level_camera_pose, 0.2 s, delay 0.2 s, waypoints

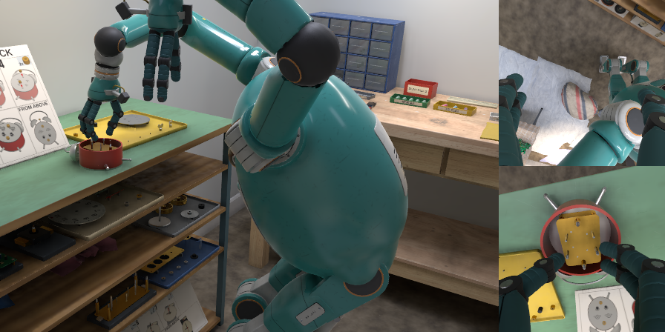R -353 472 1430, -13 99 4, -58 -5 -81, 40, tips 0 -29 145, 12 28 147, -12 30 147. L -130 231 991, 0 100 0, 11 0 99, 126, tips 0 75 145, 12 -74 147, -12 -74 147. Base. Camera 559, 2 36 93, 100 -6 0
R412618608487599504442495419040t500500500i500500500m500500500 L467558498500600500511500599126t500500500i500500500m500500500 B500500500

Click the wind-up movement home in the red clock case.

R411620608500600500421500438029t500505500i500494500m500494500
